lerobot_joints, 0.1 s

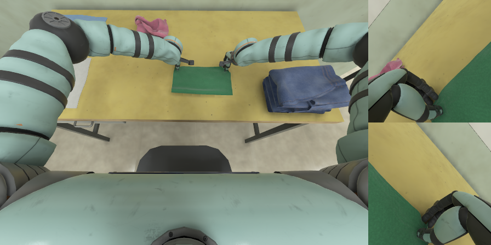R joints 89 54 -106 90 57 -47 99, 599 -214 813, 0 0 -100, 100 -2 0, 11, tips 12 27 104, 18 51 106, 3 50 105. L joints 93 28 -103 76 68 -60 106, 605 32 814, 0 0 -100, -100 2 0, 9, tips 13 -27 105, 18 -49 106, 3 -48 106. Torso joints 230. Base. Head 0 63. Camera 124 -1 1325, 32 0 -95, 0 -100 0
{"right_j1.pos": 88.6, "right_j2.pos": 54.3, "right_j3.pos": -106.4, "right_j4.pos": 89.7, "right_j5.pos": 57.4, "right_j6.pos": -47.0, "right_j7.pos": 99.3, "right_grip.pos": 14, "right_thumb_x.pos": 12.1, "right_thumb_y.pos": 26.7, "right_thumb_z.pos": 104.4, "right_index_x.pos": 17.6, "right_index_y.pos": 51.3, "right_index_z.pos": 105.6, "right_middle_x.pos": 3.2, "right_middle_y.pos": 49.7, "right_middle_z.pos": 105.4, "left_j1.pos": 92.5, "left_j2.pos": 28.1, "left_j3.pos": -102.7, "left_j4.pos": 75.5, "left_j5.pos": 67.6, "left_j6.pos": -59.6, "left_j7.pos": 106.0, "left_grip.pos": 12, "left_thumb_x.pos": 12.6, "left_thumb_y.pos": -26.5, "left_thumb_z.pos": 104.9, "left_index_x.pos": 18.0, "left_index_y.pos": -48.9, "left_index_z.pos": 105.7, "left_middle_x.pos": 3.3, "left_middle_y.pos": -48.3, "left_middle_z.pos": 105.9, "t1.pos": 229.5, "forward.pos": 0.0, "left.pos": 0.0, "turn_left.pos": 0.0, "pan.pos": -0.1, "tilt.pos": 63.0}

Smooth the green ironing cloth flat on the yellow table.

{"right_j1.pos": 88.2, "right_j2.pos": 54.4, "right_j3.pos": -106.3, "right_j4.pos": 90.0, "right_j5.pos": 56.8, "right_j6.pos": -47.1, "right_j7.pos": 99.8, "right_grip.pos": 4, "right_thumb_x.pos": 13.1, "right_thumb_y.pos": 30.6, "right_thumb_z.pos": 104.4, "right_index_x.pos": 17.6, "right_index_y.pos": 45.3, "right_index_z.pos": 105.6, "right_middle_x.pos": 3.2, "right_middle_y.pos": 44.7, "right_middle_z.pos": 105.4, "left_j1.pos": 92.3, "left_j2.pos": 28.1, "left_j3.pos": -102.8, "left_j4.pos": 75.8, "left_j5.pos": 67.0, "left_j6.pos": -59.7, "left_j7.pos": 106.6, "left_grip.pos": 0, "left_thumb_x.pos": 12.6, "left_thumb_y.pos": -32.6, "left_thumb_z.pos": 104.4, "left_index_x.pos": 18.0, "left_index_y.pos": -42.9, "left_index_z.pos": 105.2, "left_middle_x.pos": 3.3, "left_middle_y.pos": -41.8, "left_middle_z.pos": 105.5, "t1.pos": 229.2, "forward.pos": 0.0, "left.pos": 0.0, "turn_left.pos": 0.0, "pan.pos": -0.1, "tilt.pos": 62.9}
